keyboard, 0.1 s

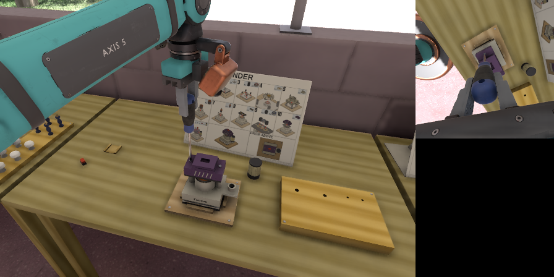R -42 282 496, 1 100 0, 49 -1 87, 31. Camera 1434, 1 60 80, 100 -1 0

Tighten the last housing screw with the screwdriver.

> e12 x9
